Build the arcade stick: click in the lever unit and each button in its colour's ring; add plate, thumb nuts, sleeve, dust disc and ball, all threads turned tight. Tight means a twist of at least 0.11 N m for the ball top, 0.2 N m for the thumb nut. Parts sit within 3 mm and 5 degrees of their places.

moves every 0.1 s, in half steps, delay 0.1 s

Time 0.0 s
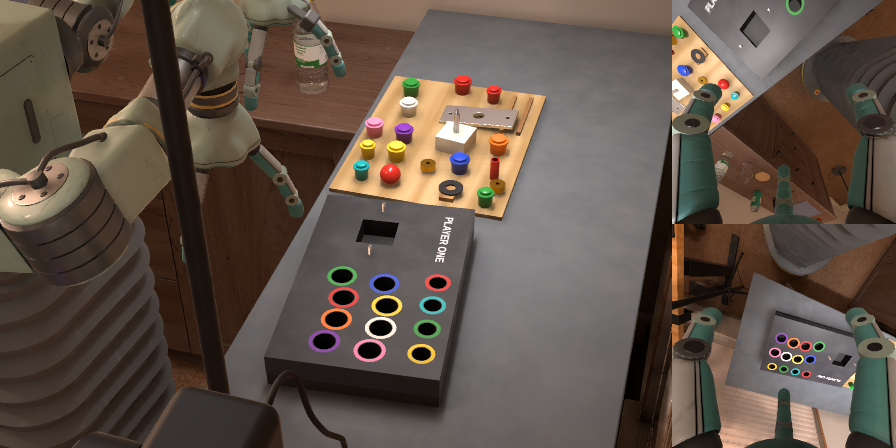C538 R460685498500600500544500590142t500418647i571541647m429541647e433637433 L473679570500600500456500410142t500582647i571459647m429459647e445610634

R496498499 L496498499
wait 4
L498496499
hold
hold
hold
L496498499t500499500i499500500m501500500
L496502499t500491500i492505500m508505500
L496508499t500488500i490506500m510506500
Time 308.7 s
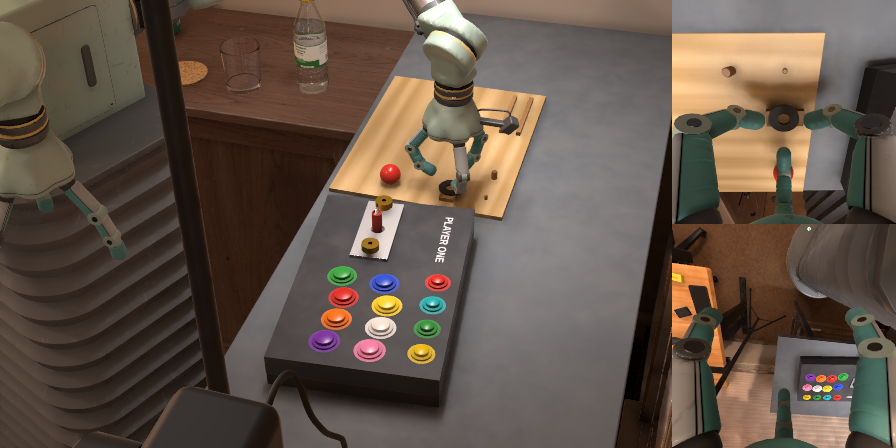C538 R410685486500600500567500574142t500418647i571541647m429541647e367641433 L536744593500600500518500402047t500532632i527485633m472484632e502660651

L500526500
hold
hold
hold
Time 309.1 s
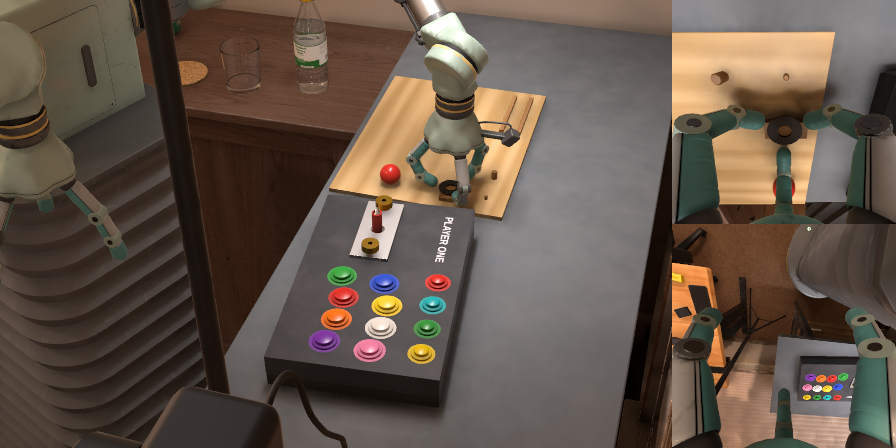C538 R410685486500600500567500574142t500418647i571541647m429541647e367641433 L536749593500600500518500402047t500532632i527485633m472484632e503661649

hold
hold
Lt500497500i496502500m503502500
Lt500496500m504503500
Li495502500
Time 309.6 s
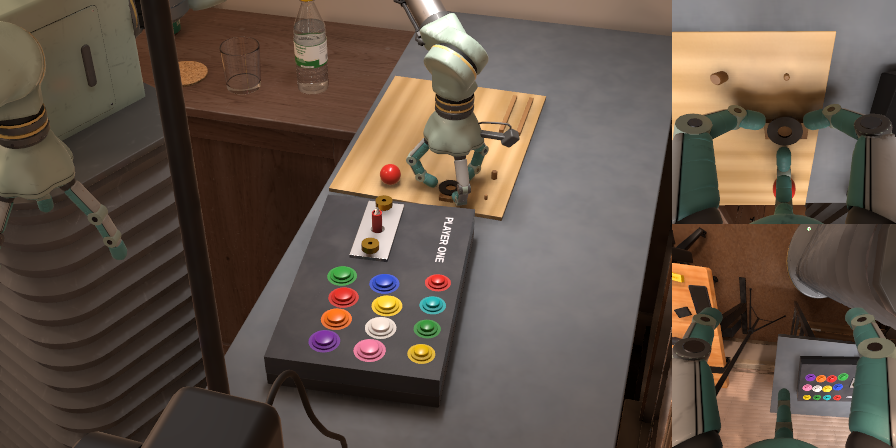C538 R410685486500600500567500574142t500418647i571541647m429541647e367641433 L536749593500600500518500402045t500531633i526485633m474485633e503661649

Li496502500m504502500
Lt500496500i500500499m504502500
Lt500494500m504502500
Li501500500m504502500
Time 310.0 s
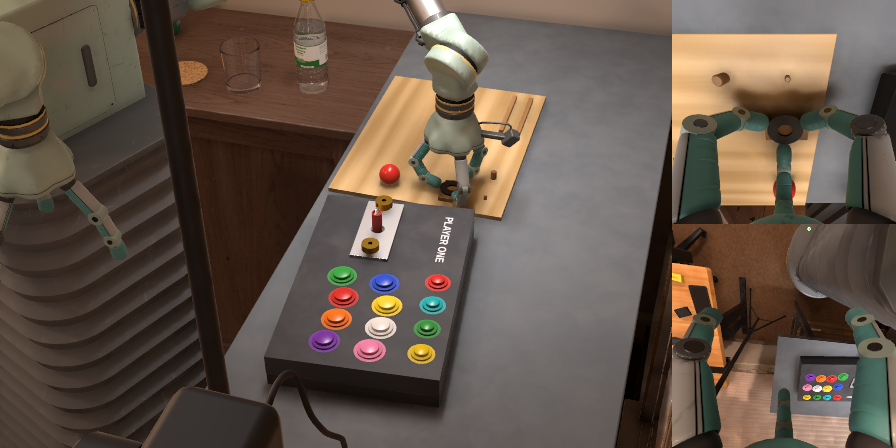C538 R410685486500600500567500574142t500418647i571541647m429541647e367641433 L536749593500600500518500402037t500528633i523486633m478487633e503661649

Lt500500499m504502500
Lt500500499i499500500m501501500
Lt500498498i496502498m503502498
Lt500498499i497502499m501501499
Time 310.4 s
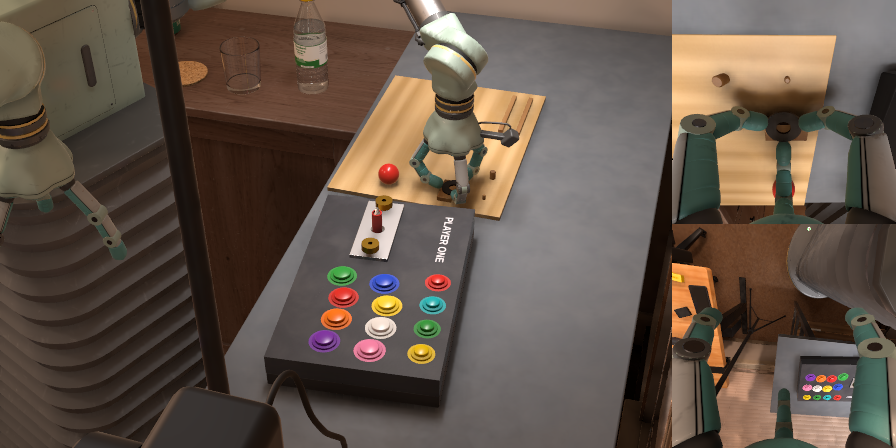C538 R410685486500600500567500574142t500418647i571541647m429541647e367641433 L536749593500600500518500402035t500526633i524486633m481489633e503661649

Lt500497499i497502499m502502499
hold
hold
L497496500m503502498
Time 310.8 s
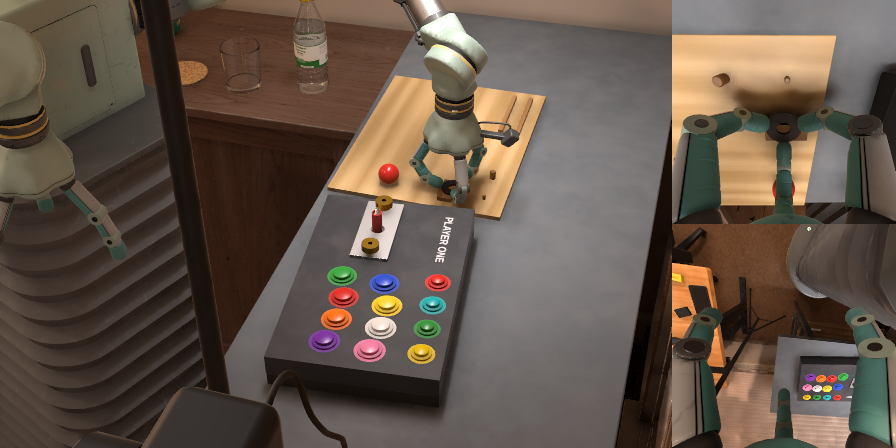C538 R410685486500600500567500574142t500418647i571541647m429541647e367641433 L536749593500600500518500402032t500525632i522487632m481489632e503661649

L497496500
L497492500
L497480498m502501499
L492464491
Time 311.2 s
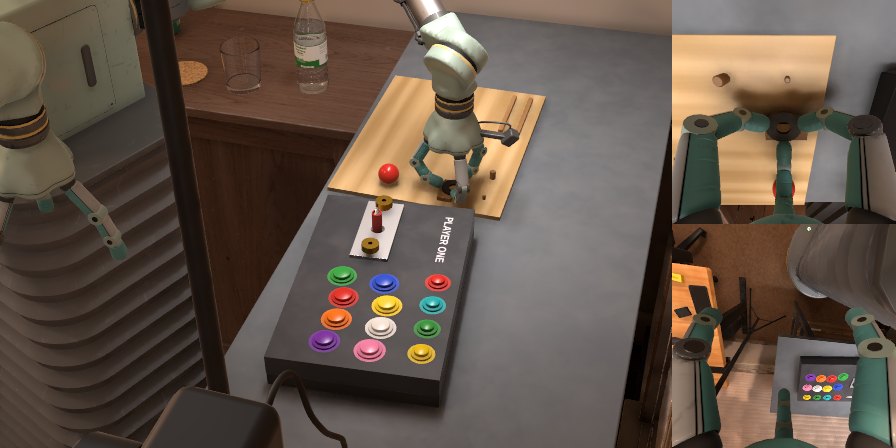C538 R410685486500600500567500574142t500418647i571541647m429541647e367641433 L536749593500600500518500402032t500525633i522487632m481489632e503661649

L476442472500498500500
L458428450500496500500
L439420428500494500500
L429422415500494500500
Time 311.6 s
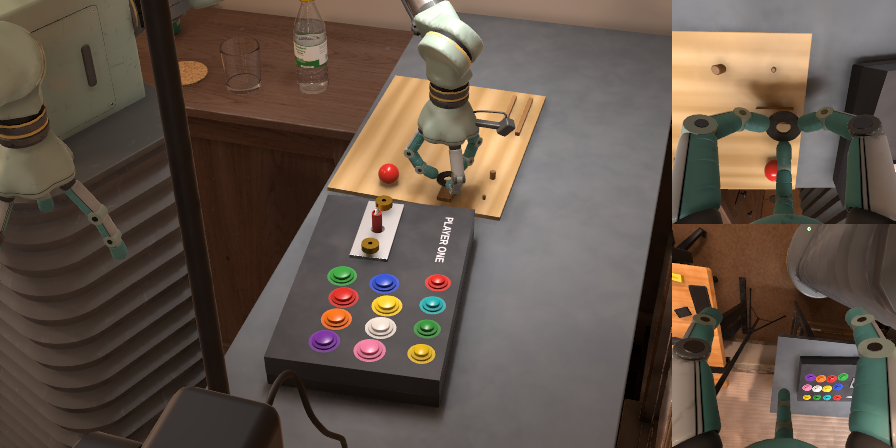C538 R410685486500600500567500574142t500418647i571541647m429541647e367641433 L533741589500600500519500402032t500525633i522487632m481489632e503659649

L422426408500492500500
L420432404502492501500e531468436
L419436402500492500500e534464420
L417442401500492500500
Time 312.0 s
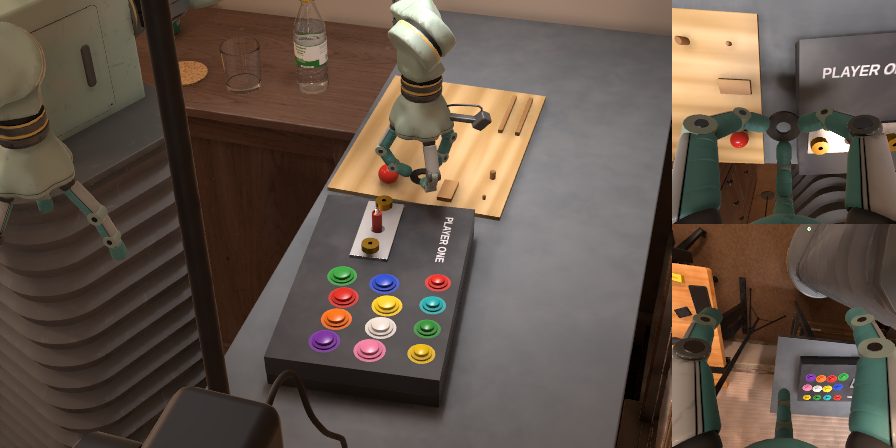C538 R410685486500600500567500574142t500418647i571541647m429541647e367641433 L521729574500600500523500403032t500525633i522487632m481489632e506655643

L417452401500492500500i498503498
L421466406500492500500
L438490427
L458512453500496500500
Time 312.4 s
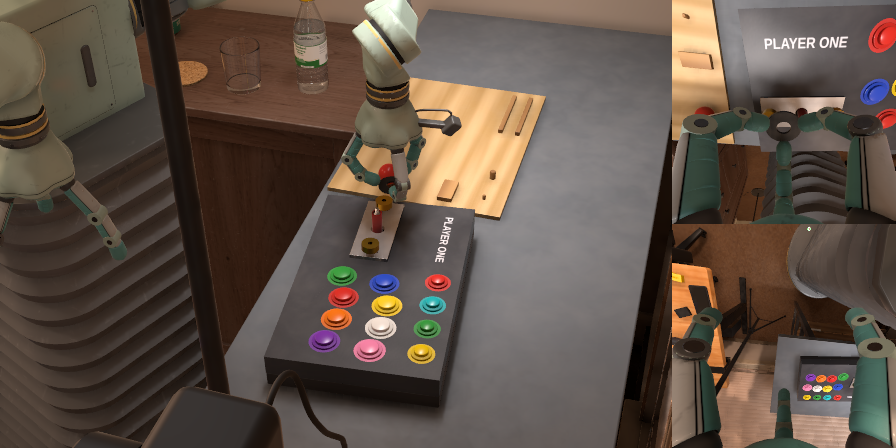C538 R410685486500600500567500574142t500418647i571541647m429541647e367641433 L509723559501600500527500404032t500525633i523487632m482489632e511650630

L480524477
L490524493
L496516499499500502500
hold
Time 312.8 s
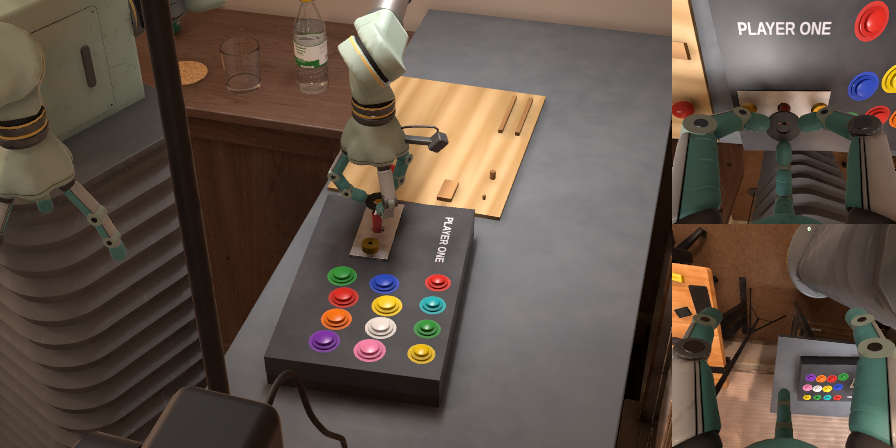C538 R410685486500600500567500574142t500418647i571541647m429541647e367641433 L505726554501600500529500404032t500525633i523487632m482489632e513651622

hold
hold
hold
L494504501
L493510500
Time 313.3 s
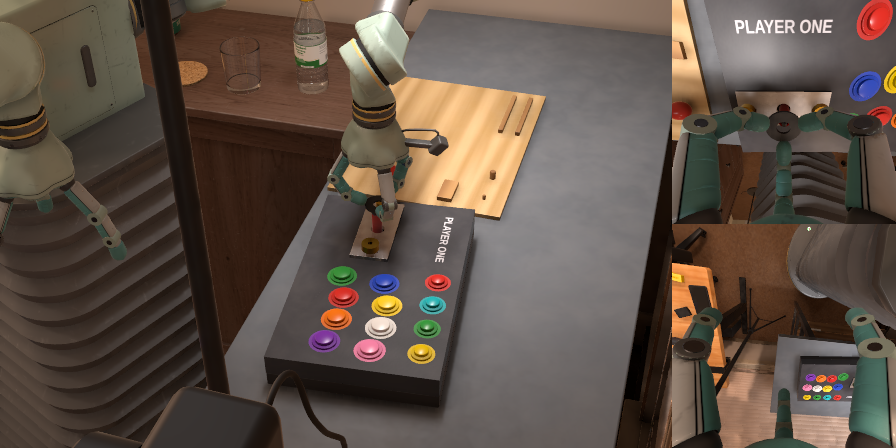C538 R410685486500600500567500574142t500418647i571541647m429541647e367641433 L505727554500600500529500404032t500525633i523487632m482489632e513652622

L493512500
L496512499
hold
L497502500i497502498m501502499
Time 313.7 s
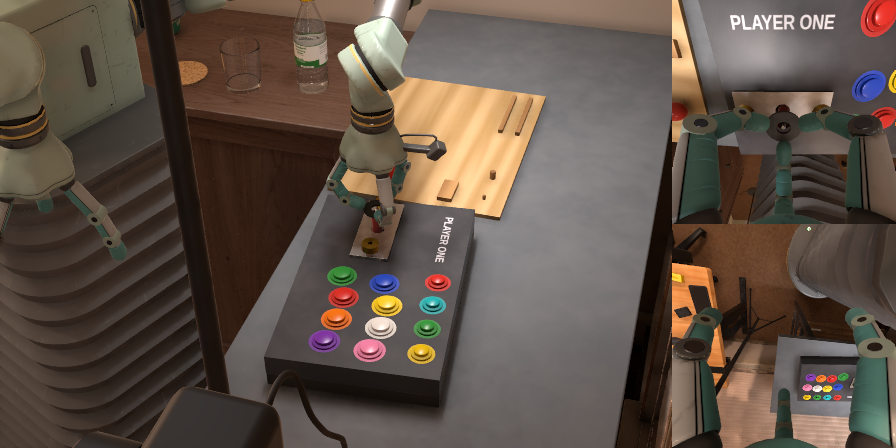C538 R410685486500600500567500574142t500418647i571541647m429541647e367641433 L504729554500600500528500404032t500525633i523487632m482489632e514653622

hold
hold
L497500500
L499504502
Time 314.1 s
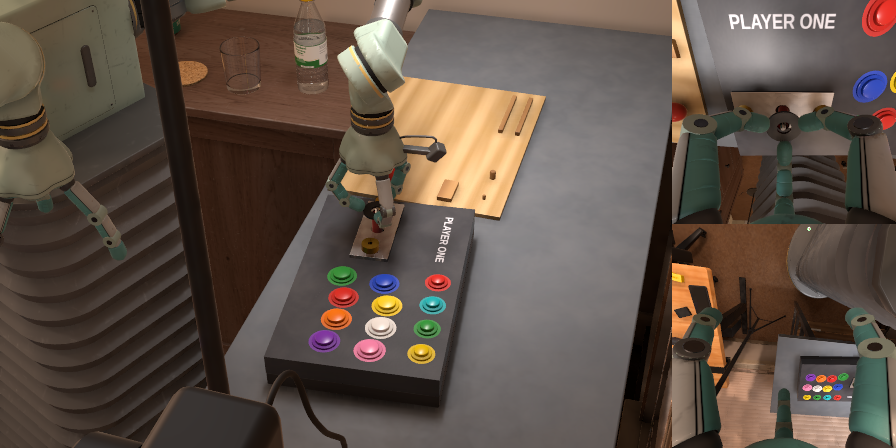C538 R410685486500600500567500574142t500418647i571541647m429541647e367641433 L504729554500600500529500404032t500526633i522487631m481490632e514653622

L499508502
L499508502
L497506500
hold
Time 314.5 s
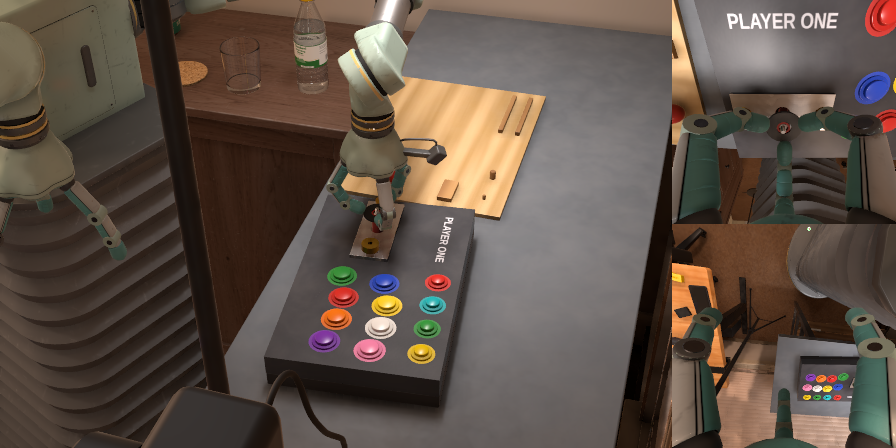C538 R410685486500600500567500574142t500418647i571541647m429541647e367641433 L504731554500600500528500404032t500526633i522487631m481490632e514654622

hold
hold
L496506502
L496516502
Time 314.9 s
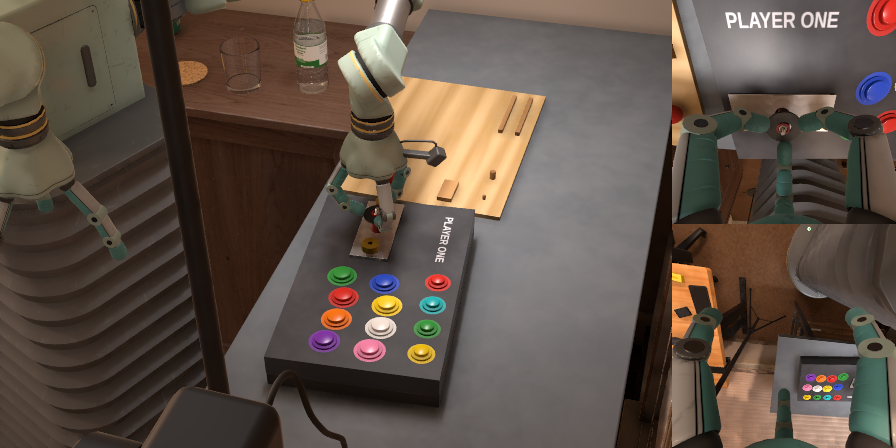C538 R410685486500600500567500574142t500418647i571541647m429541647e367641433 L504731554500600500529500404032t500525633i522487631m481490632e514654622

L496524502
L499528502
L500524500
L500518500
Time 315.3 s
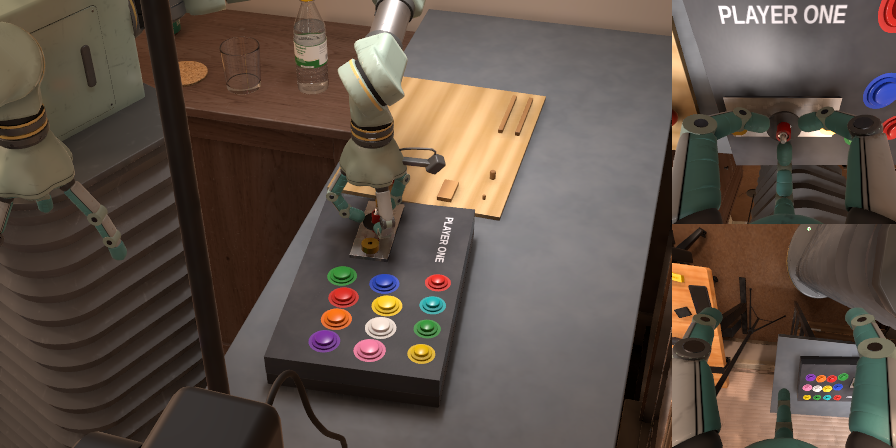C538 R410685486500600500567500574142t500418647i571541647m429541647e367641433 L504735554500600500528500404032t500526633i522487631m481490632e514656621

L497510500
L497506500
hold
hold
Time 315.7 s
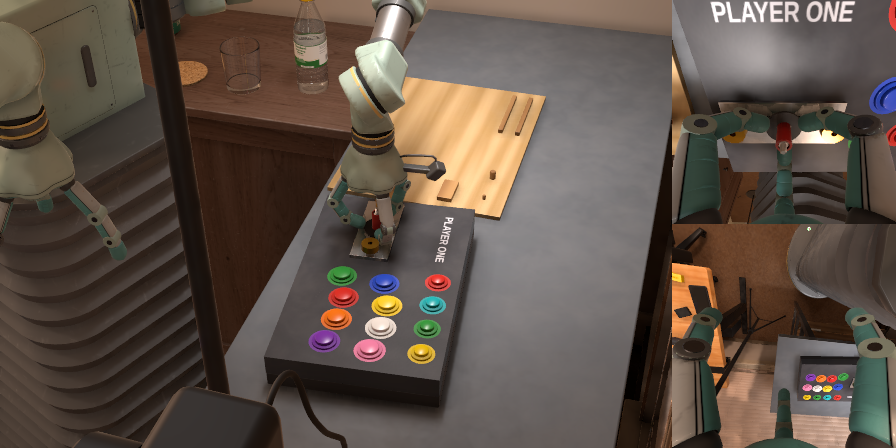C538 R410685486500600500567500574142t500418647i571541647m429541647e367641433 L504737554500600500529500404032t500526633i522487631m481490632e514657621

hold
hold
L497480500t500499500i499501500m501500500
L498462506500496500500t500501500i499500500m501500500
L500434520500488500500t500502500i501499500m499499500
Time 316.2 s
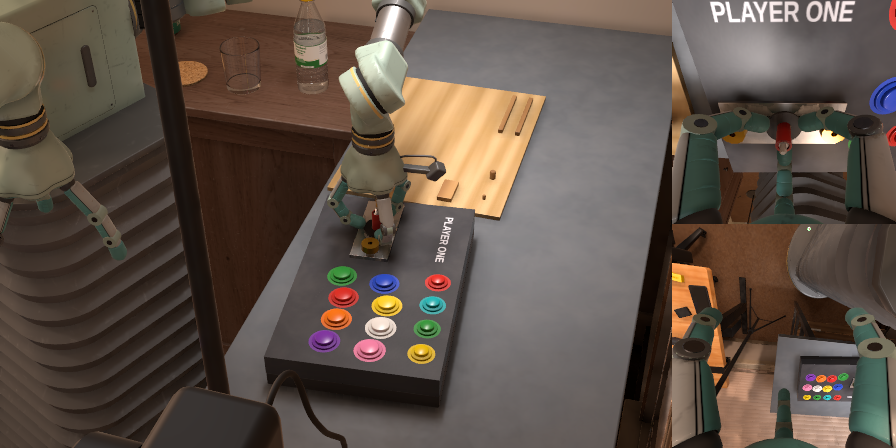C538 R410685486500600500567500574142t500418647i571541647m429541647e367641433 L504737554500600500528500404032t500526633i522487632m481490632e514657621

L502420537500476500500t500503500i503498500m497499500
L506432555500464500500t500505500i505497501m492496500
L506458568500454500500i503498501
L507488576501450498500t500502500m495496501
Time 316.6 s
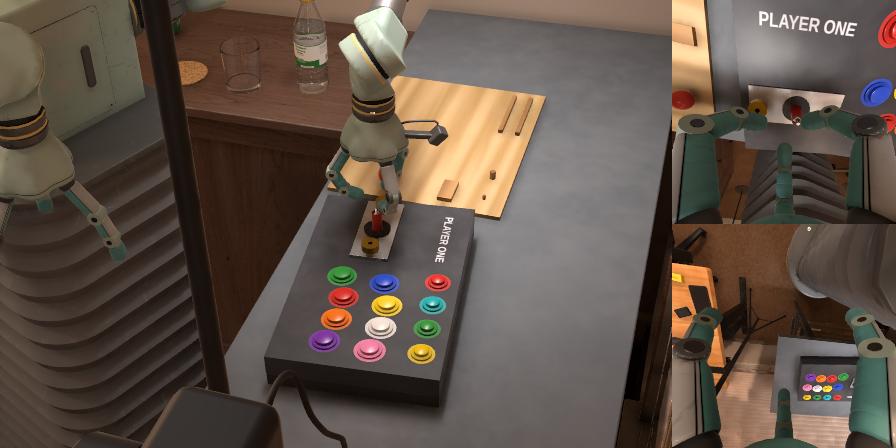C538 R410685486500600500567500574142t500418647i571541647m429541647e367641433 L505727558500600500538500408038t500529633i525486632m478489632e512653627

L509506577501448498500m498498500
L509514577501448498500
L509518577500448500500
L507518576500448500500
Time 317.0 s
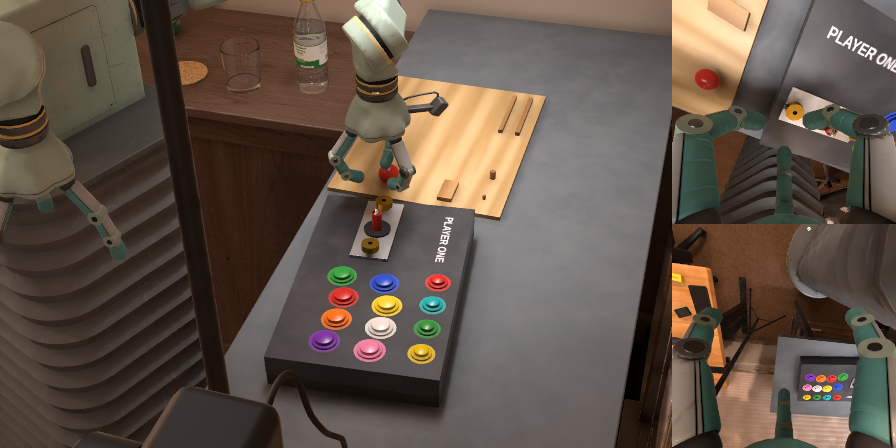C538 R410685486500600500567500574142t500418647i571541647m429541647e367641433 L507727572500600500565499424045t500531633i526485632m474485632e508655640

L507518576500448500500
L507518576500450500500
L507520576502450501500
L509522577502450501500
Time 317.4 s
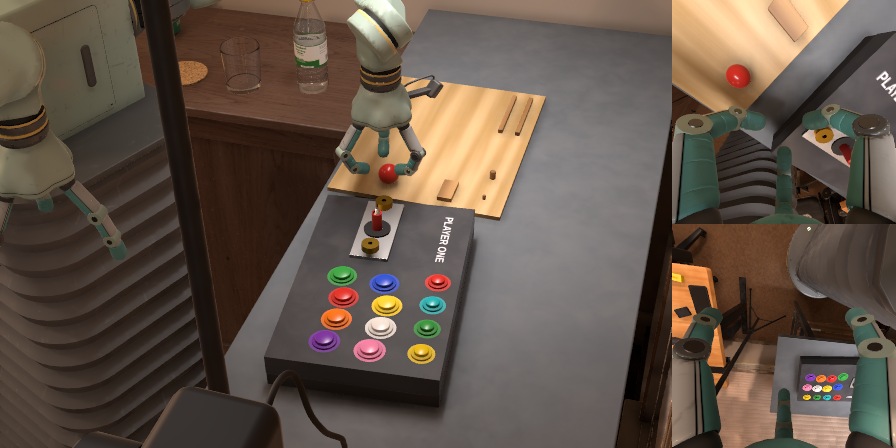C538 R410685486500600500567500574142t500418647i571541647m429541647e367641433 L508730584500600499584500445045t500531633i526485632m474485632e501658652

L509524577503448500500
L507526576501448498500
L505530572501452498500
L505532556500462500500
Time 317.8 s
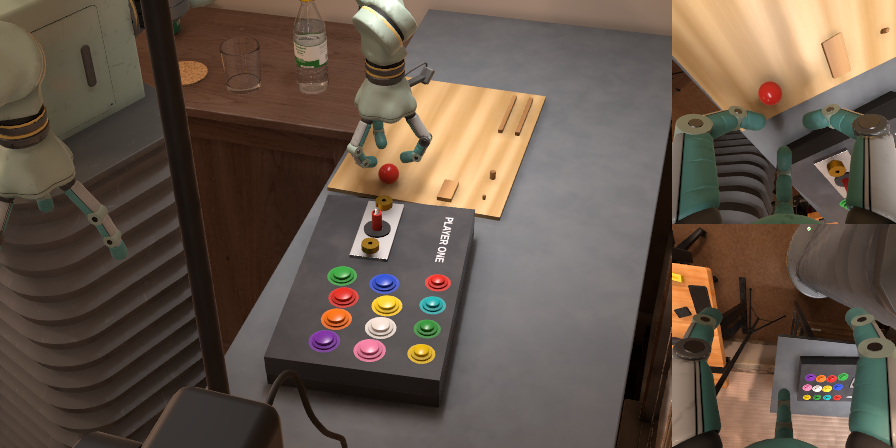C538 R410685486500600500567500574142t500418647i571541647m429541647e367641433 L510735596500600500596500471045t500531633i526485632m474485632e494661662

L504532538500474500500
L500524520
hold
hold
